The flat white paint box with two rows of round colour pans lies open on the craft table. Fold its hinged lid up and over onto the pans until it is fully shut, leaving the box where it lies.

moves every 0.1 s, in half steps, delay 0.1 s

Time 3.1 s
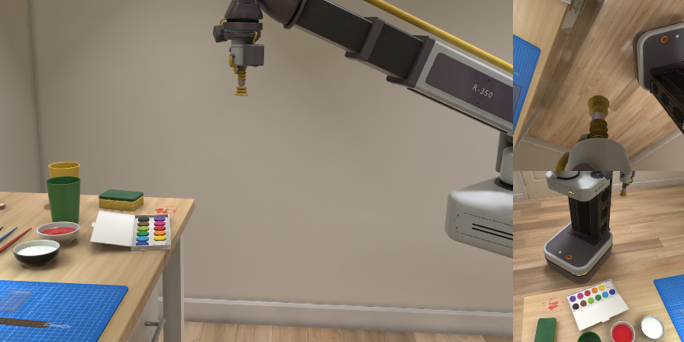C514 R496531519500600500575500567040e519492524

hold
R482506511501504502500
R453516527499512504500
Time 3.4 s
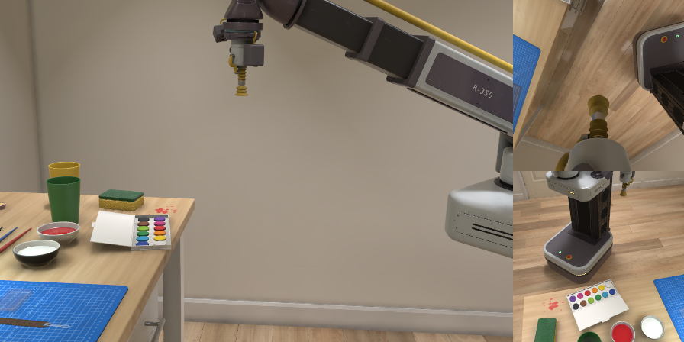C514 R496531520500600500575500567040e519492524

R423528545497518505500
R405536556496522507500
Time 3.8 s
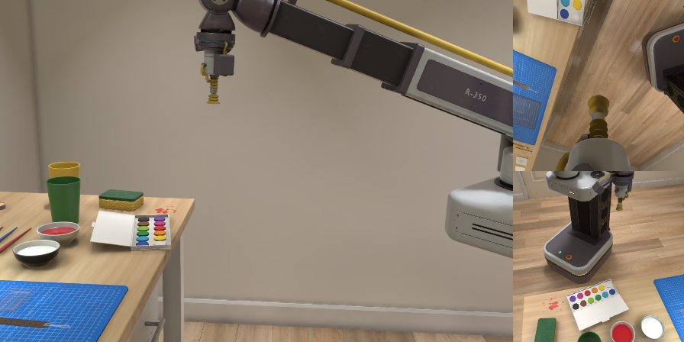C514 R480537529496600498582504556040e508496531

R396548559498522509500
R400554558498520507500
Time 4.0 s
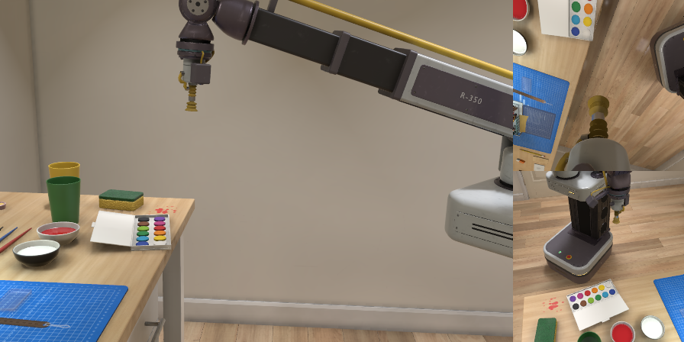C514 R470542535493600498587507549040e499500537

R401560556498520507500
R401564556498520507500
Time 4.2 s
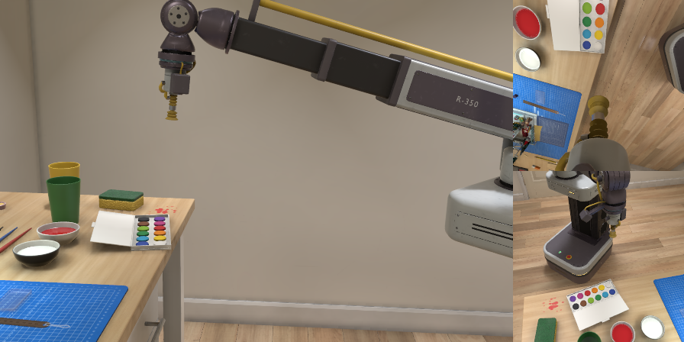C514 R460547541491600498590509543040e490504542

R406570552498520507500
R410576549498518507500
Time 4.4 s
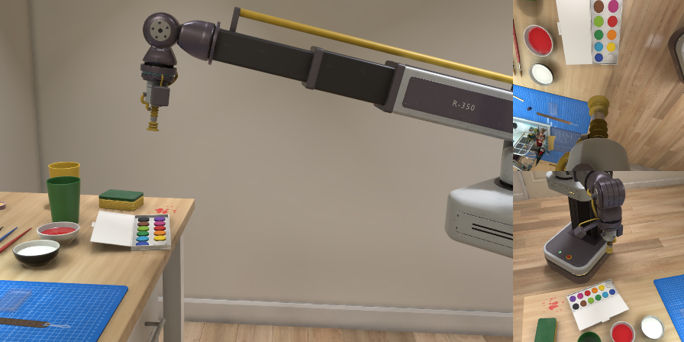C514 R450554546489599498592511536040e482510547

R416584541498518507500
R421592538497516505500
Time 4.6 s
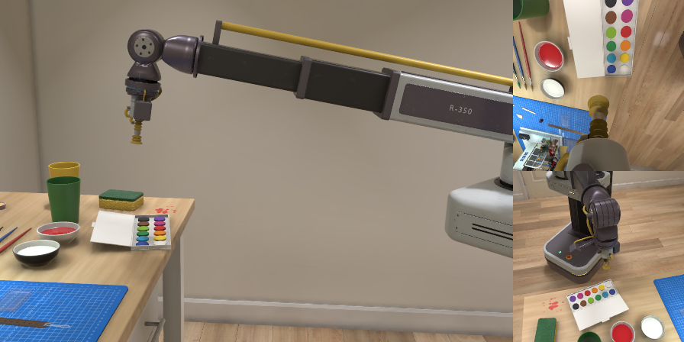C514 R440562551486599498594514530040e474517551

R431602529497516503500
R440610524497514503500
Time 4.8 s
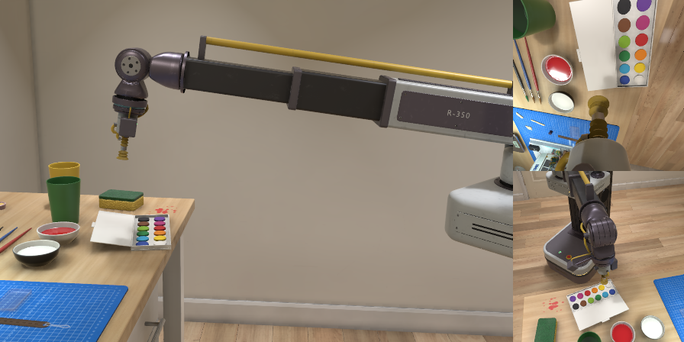C514 R433572555485599497596515525040e467525555

R458600513497512503500
R472580505499508502500
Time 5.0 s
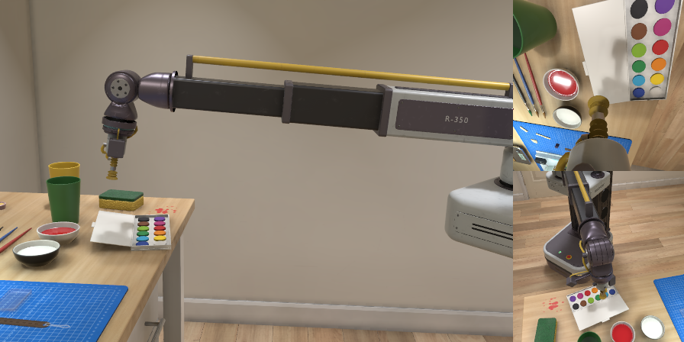C514 R427583557484599497597516520040e461534557

R488548501
R496522499501502502500
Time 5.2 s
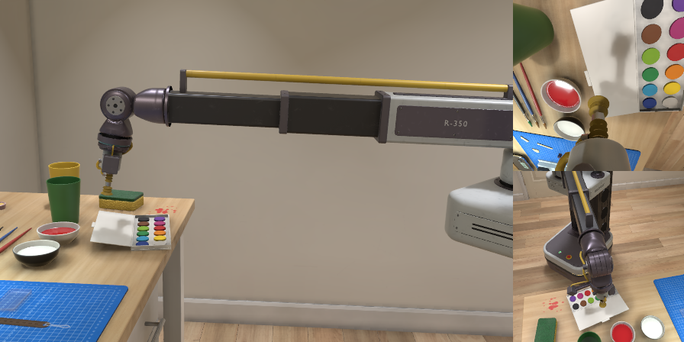C514 R425591557483599497597517517040e458542558

hold
hold
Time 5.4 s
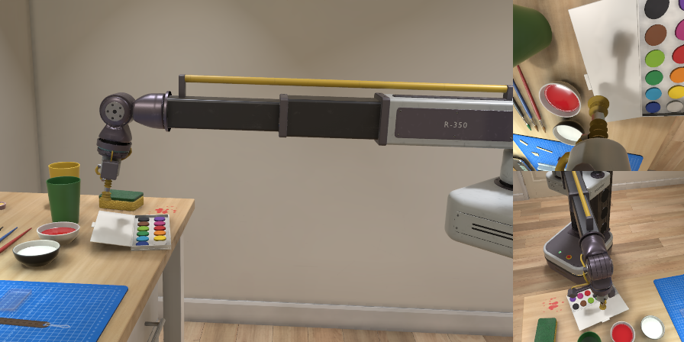C514 R424592557483598497597518517040e458545558

hold
R496536501499500498460
R492568502
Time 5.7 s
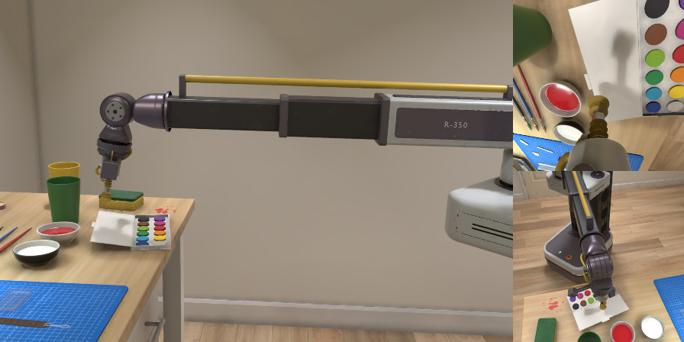C514 R424592557482598497597518517040e458545558

R490574501
R492552500
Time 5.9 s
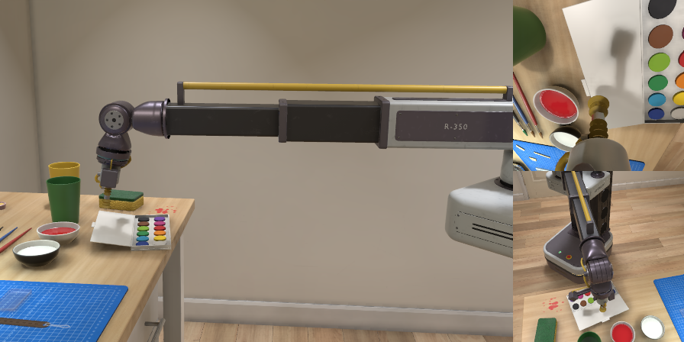C514 R424599557483599497597517517040e457551558

R496532499
R496518501
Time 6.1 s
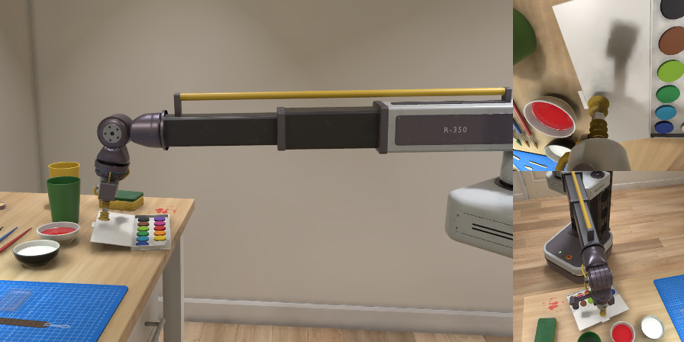C514 R423605557483599497597517517000e456556558

R500506500
R500502500501500502500
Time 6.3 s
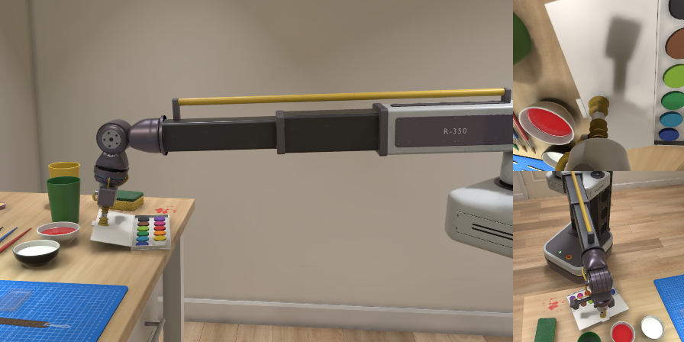C514 R422607557483599497597517517000e455558558

R502496499499500511500
R504490499496500522500
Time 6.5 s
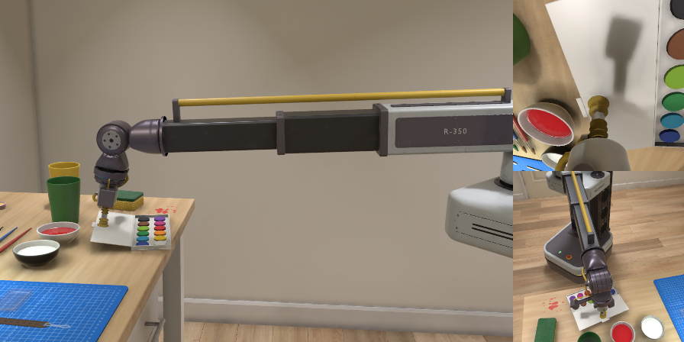C514 R422607557483598497597517517000e456558558

R506482500493500535500
R509478502493500543500
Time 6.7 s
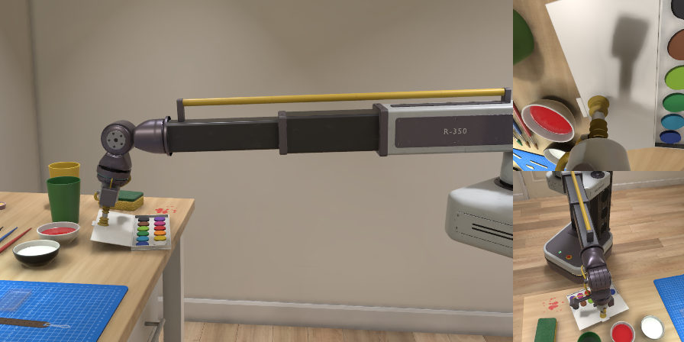C514 R423606557476597496596524516000e459558559

R511474503493500550500
R513476503491500550500
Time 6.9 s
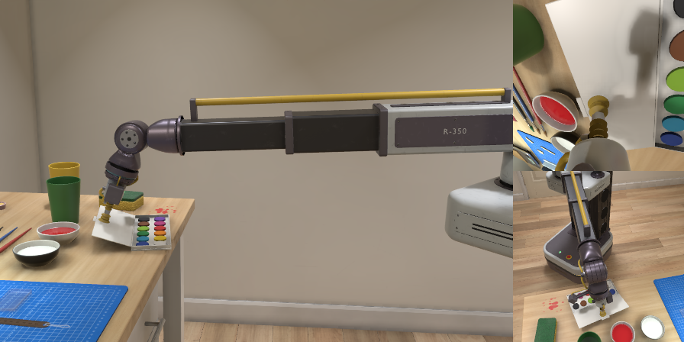C514 R423604557463593494591538516000e466558560

R516478504491500550500
R518480504491500550500
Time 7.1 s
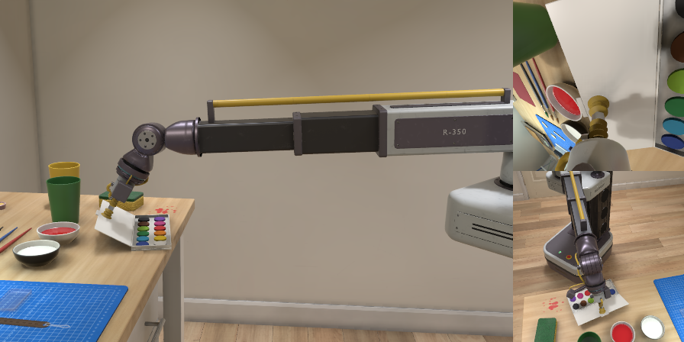C514 R425601558447584491583554514000e475559561

R519480503491500550500
R521482503491500550500
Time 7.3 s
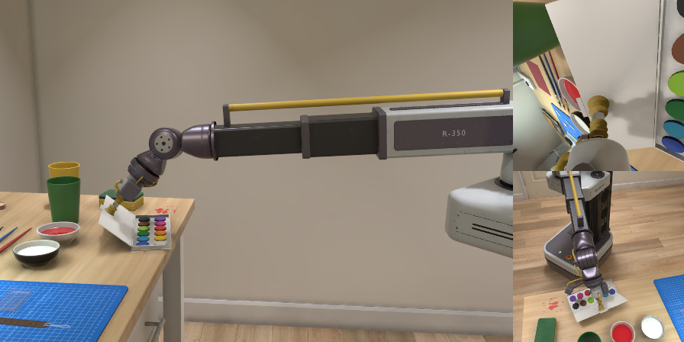C514 R426599558433573489572568513000e483561562

R519486503492500546500
R519488503491500544500
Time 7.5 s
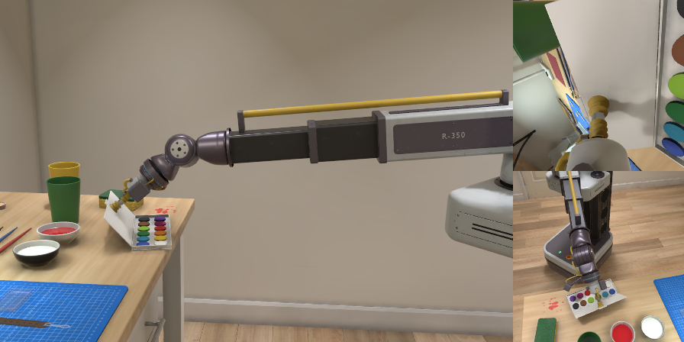C514 R428597558421560486559580510000e491565563

R518490504493500537500
R516494504494500531500
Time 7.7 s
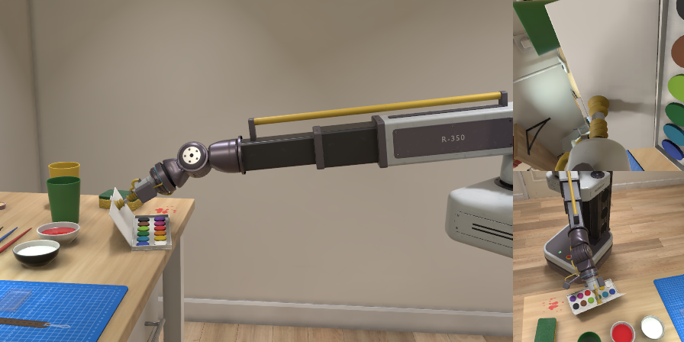C514 R430596558413547485546588508000e497569564

R511496503496500524500
R511496501496500522500
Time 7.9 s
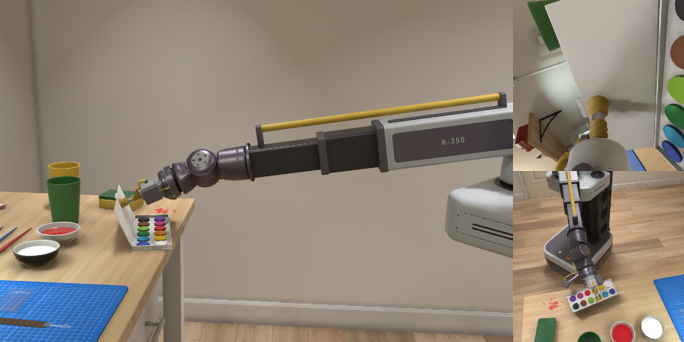C514 R432595559408537484536593506000e501573564

R509498502497500519500
R511498501497500519500
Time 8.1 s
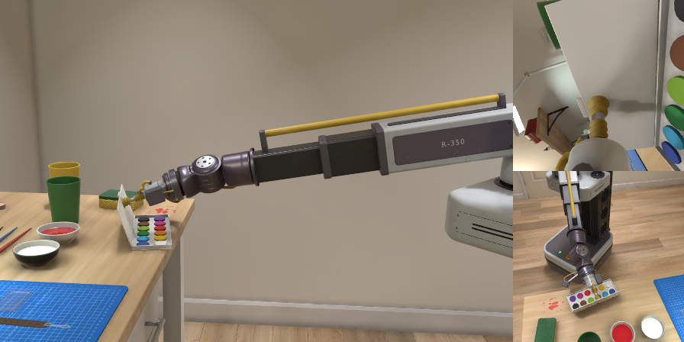C514 R433595559406529484529596505000e503576565

R509498502496500518500
R511500501497500519500
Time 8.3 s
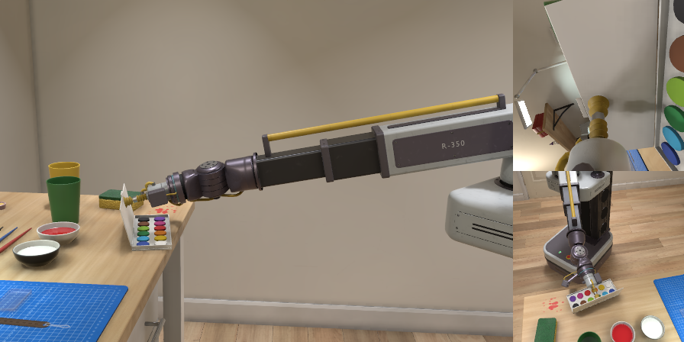C514 R434594559404523484522597504000e505578565

R511500501497498519500
R511500501496498522500
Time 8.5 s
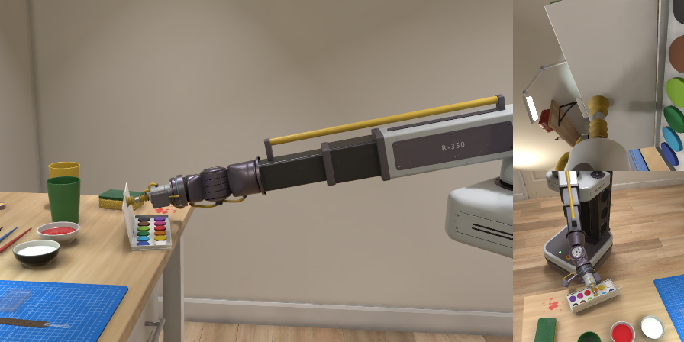C514 R435594560403516484516599503000e506581565

R513500501496500524500
R515500500495500528500
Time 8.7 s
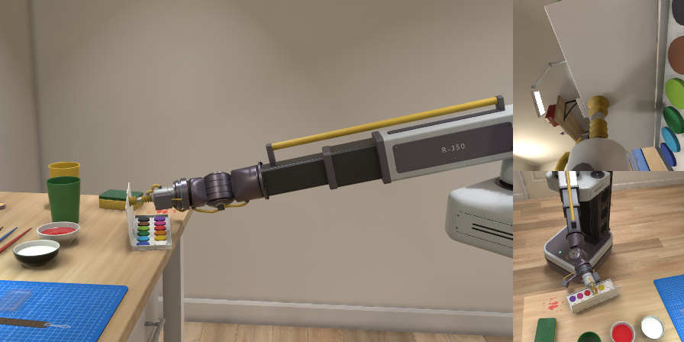C514 R436594560402509483509600502000e508583566

R518502499495500535500
R521504503492500541500
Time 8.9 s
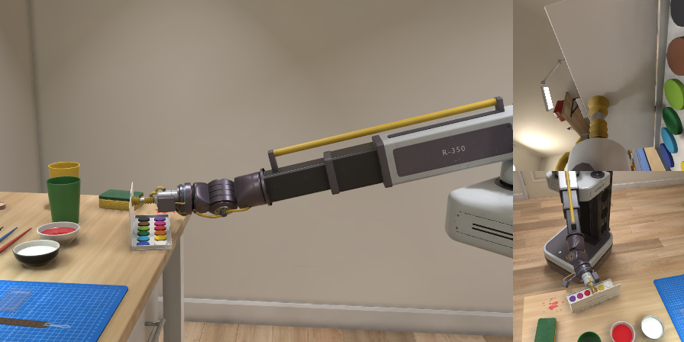C514 R438594560401499483499600500000e509587566

R522504504493500543500
R519506503492500539500
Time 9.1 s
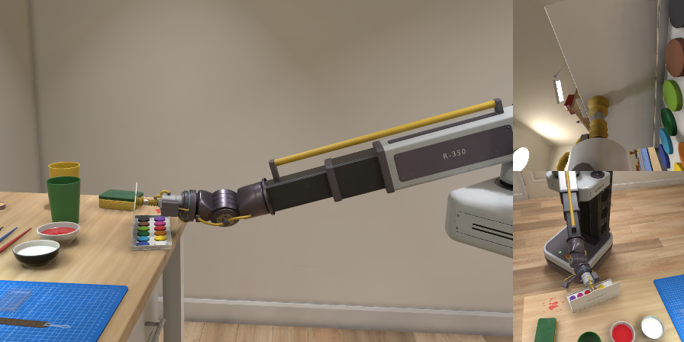C514 R440594560402485484485599498000e511593566

R515504502496500530500
R508502500498500515500
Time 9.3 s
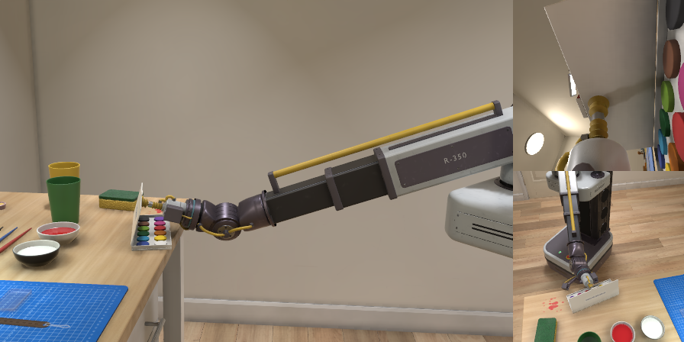C514 R442595561406471484471596495000e511600566

hold
hold
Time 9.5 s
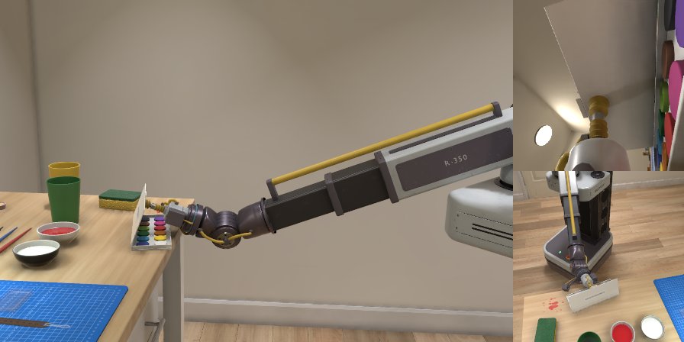C514 R443595561408464485465593494000e511603566

hold
R500500500500500500530
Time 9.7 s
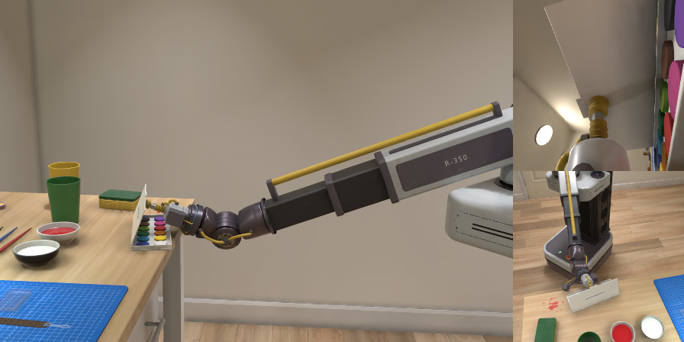C514 R443595561408464485465593494000e511603566

hold
hold
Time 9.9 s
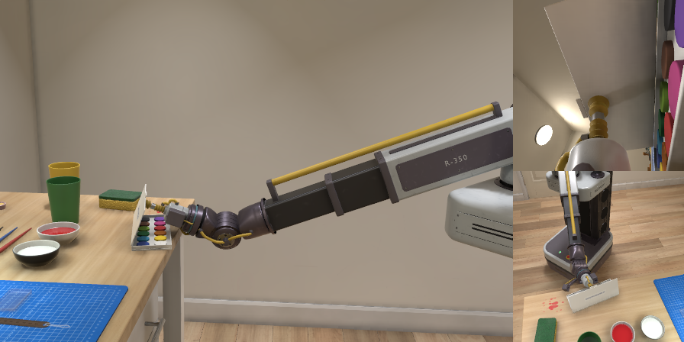C514 R443595561408464485465593494000e511603566

hold
hold
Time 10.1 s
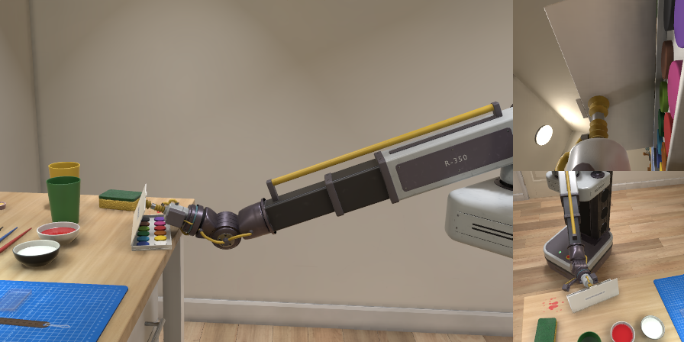C514 R443595561408464485465593494040e511603566

hold
R500500500501498496500
R504500499502498483500
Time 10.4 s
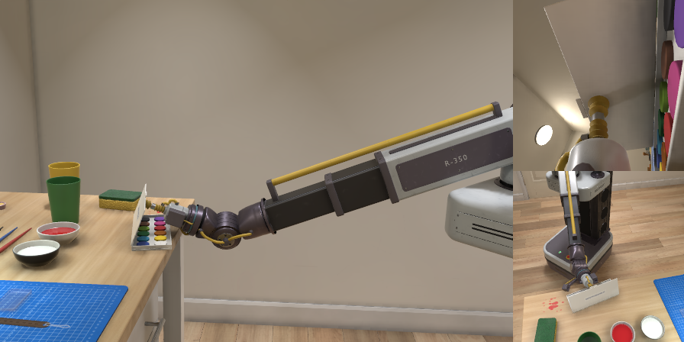C514 R443595561408465485465594494040e511603566

R509502502506500467500
R515504502507500457500
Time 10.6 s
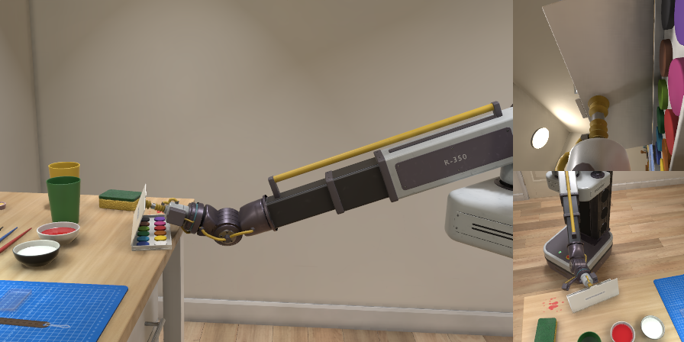C514 R444595561405472484472596495040e512601566

R519506503508500454500
R519508503508500459500
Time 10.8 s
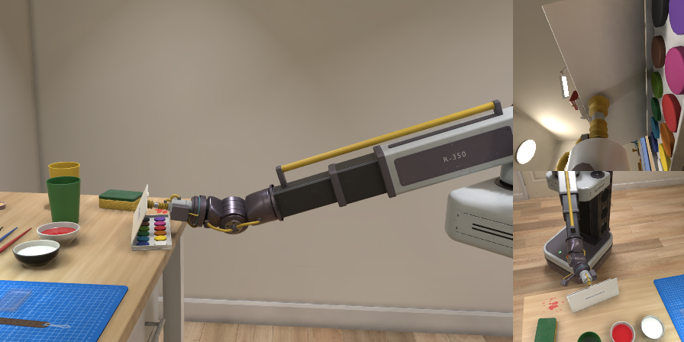C514 R445596561402487483487599498040e515595567

R518508504507500465500
R516508504506500467500
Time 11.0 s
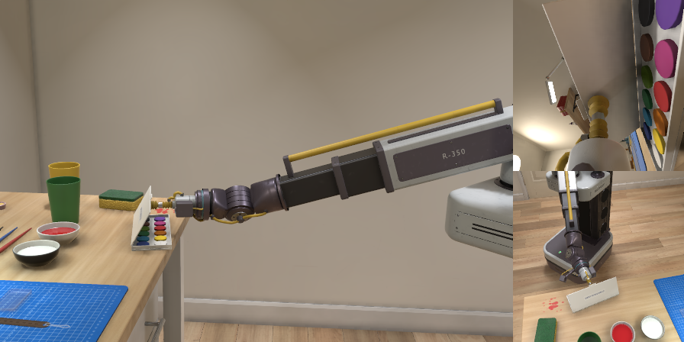C514 R447597561401501483501600500040e518589567

R516508504505500472500
R515506502504500476500
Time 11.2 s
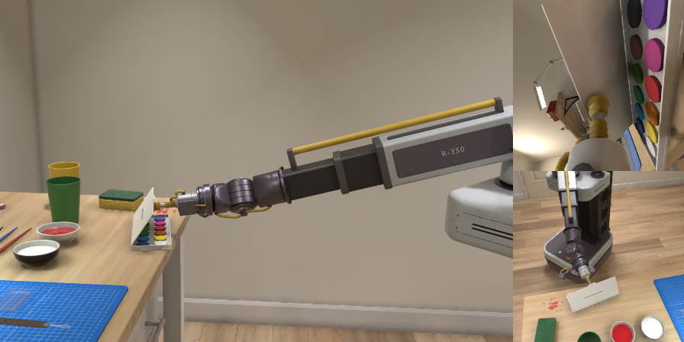C514 R449597562402513483512599502040e520585567

R513508501503500479500
R511508501503500479500
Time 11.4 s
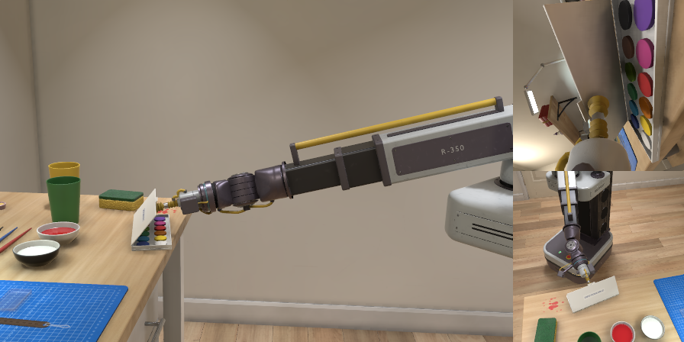C514 R450598562403520483520598504040e521582567

R511508501503500479500
R513510503504500478500
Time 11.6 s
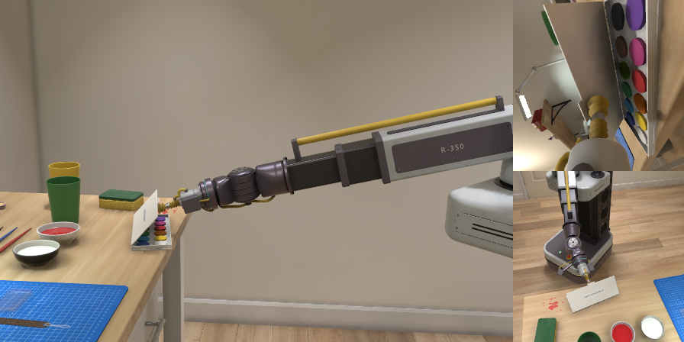C514 R451599562405527484527596504040e521580567

R513510503504500476500
R513512503504500476500
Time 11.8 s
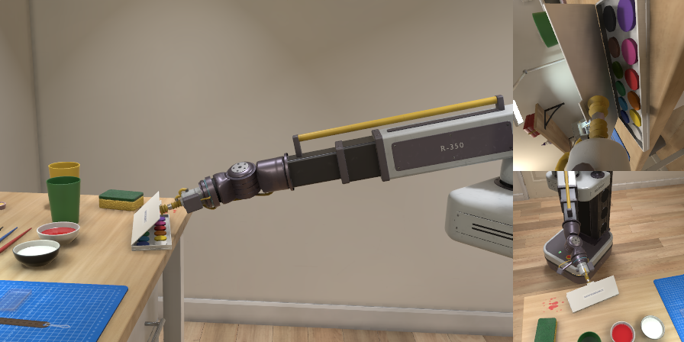C514 R453600562408535484534594506040e521578567

R513512503505500474500
R515516502505500465500
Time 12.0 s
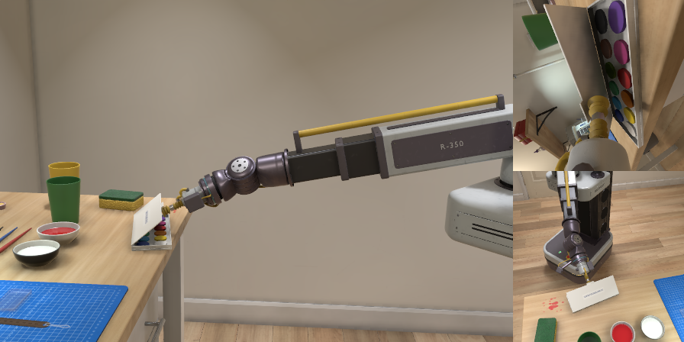C514 R454601562411542485542591507040e521575567

R518522504507500457500
R518526504509500450500
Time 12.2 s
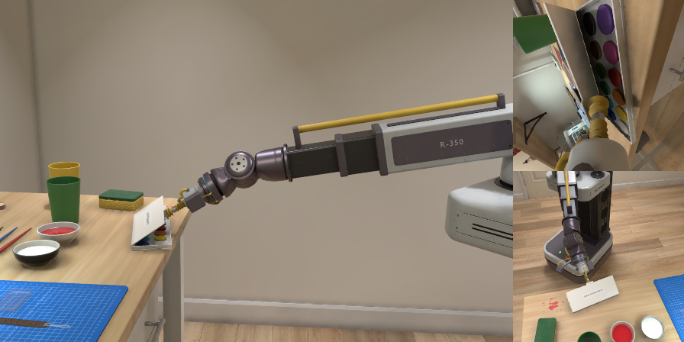C514 R456603563417554485553584509040e521573567

R518528504509500448500
R516524504508502452500
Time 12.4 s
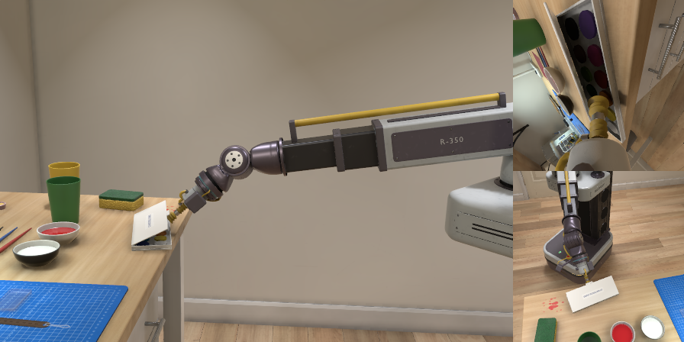C514 R457605563428568487567574512040e518569567

R514522505508502459500
R515516502508500467500
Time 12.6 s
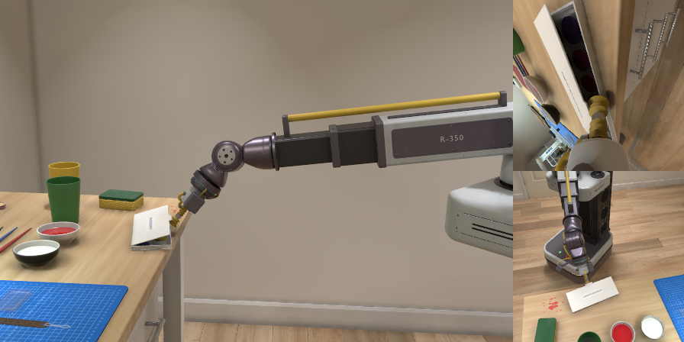C514 R459608563439579490578562513040e514567566

R515512502505500472500
R519506503503500474500
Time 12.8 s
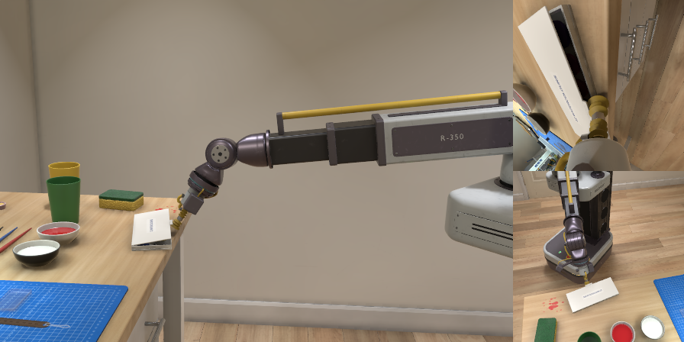C514 R460609564449585492584552514040e510565566

R524500504505500472500
R517486502506498467500
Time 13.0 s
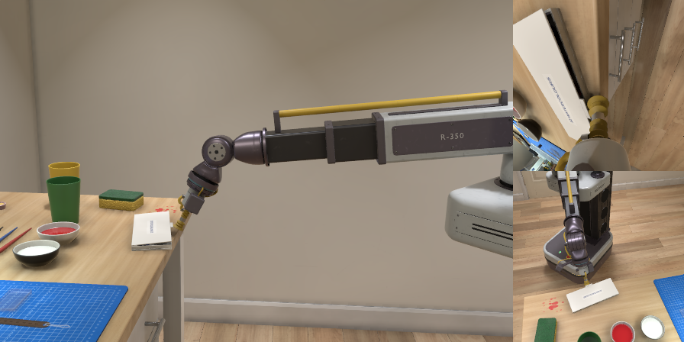C514 R462610564457590493589544515040e509564565

R502472499505500464500
R476472496506500461500
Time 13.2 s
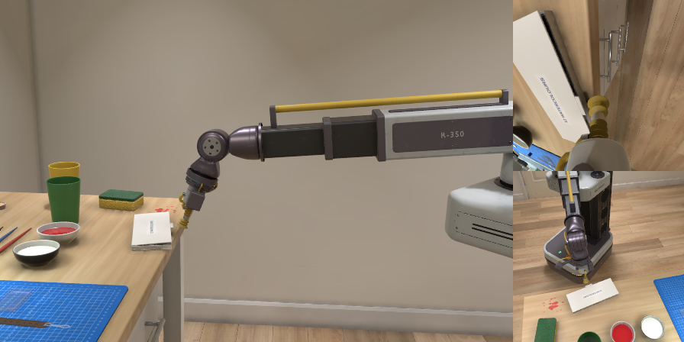C514 R464608564467594494593533516040e506561565

R452484492508500461500
R446504492507500463500
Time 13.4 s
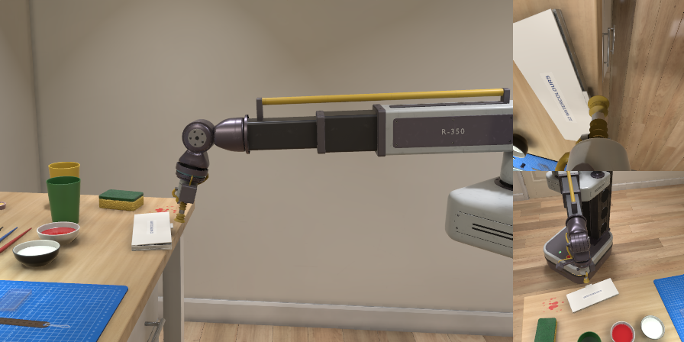C514 R461605564481598497597520516040e498557564

R459520494506500467500
R479530497503500479500
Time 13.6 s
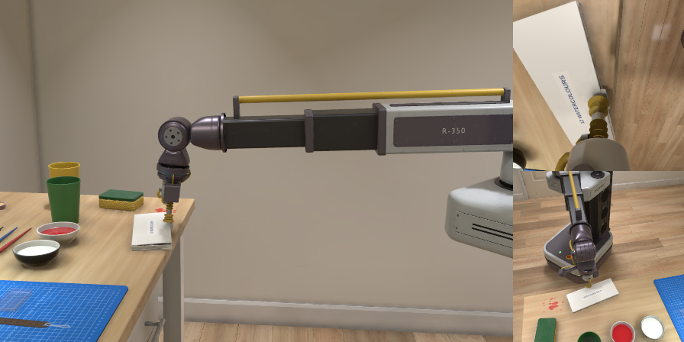C514 R456606563493600499598507516040e486556562

R491532498
R500530500
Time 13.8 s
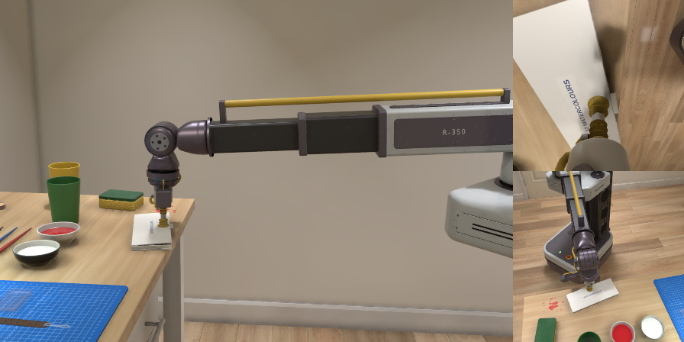C514 R454609563500600500599500517040e479558562

R502524499500500500500
R500520500
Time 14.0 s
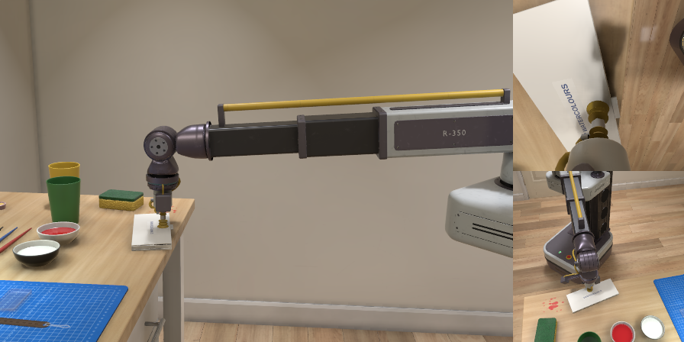C514 R454611563500600500599500517040e479561562

hold
hold
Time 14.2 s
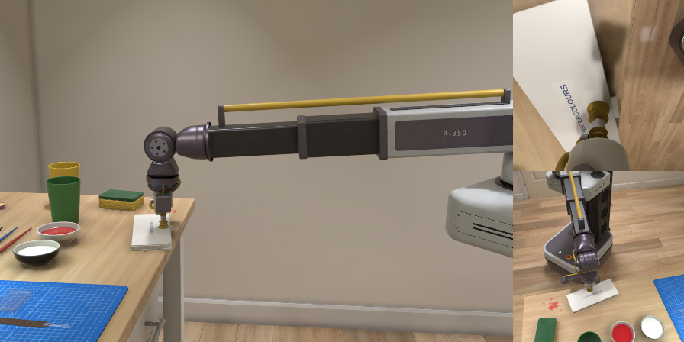C514 R454611563500600500599500517040e478561561

R500492500
R500462500
R506426500
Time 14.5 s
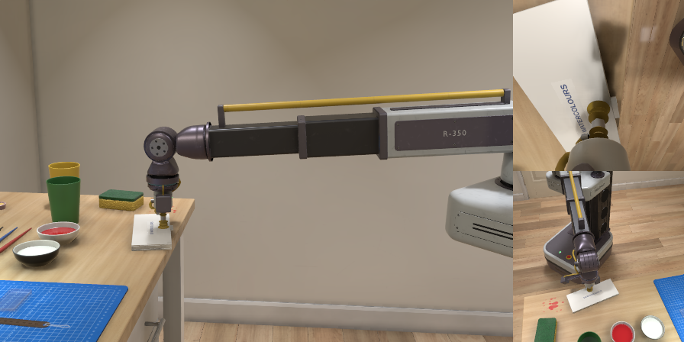C514 R454611563500600500599500517040e479561562

R517400502
R528392505
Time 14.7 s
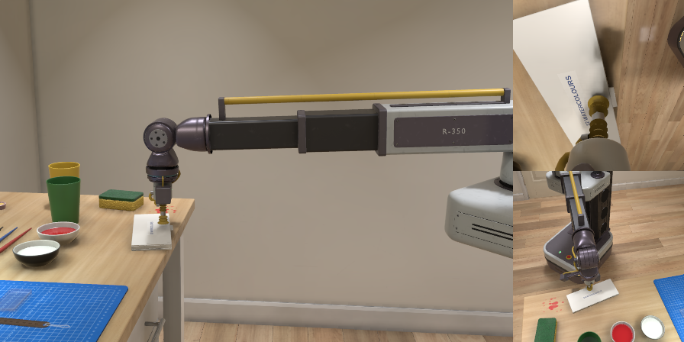C514 R454604563500600500599500517040e479555561

R537394507
R537410507
